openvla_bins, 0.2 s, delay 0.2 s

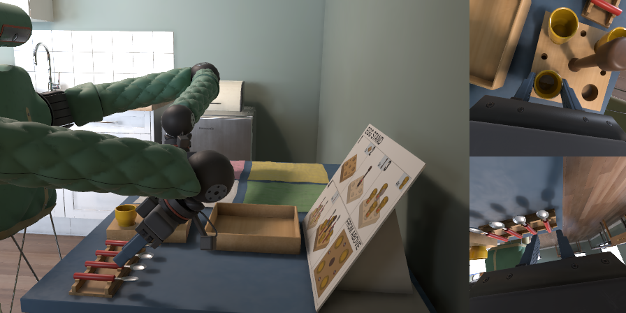R -193 171 795, -71 66 22, -10 22 -97, 34. L -148 109 1146, 1 98 -21, -100 0 -5, 49. Base. Camera 419, 2 -98 -22

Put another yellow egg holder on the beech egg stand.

128 128 128 128 128 128 79 128 126 128 128 128 128 99 128 128 128
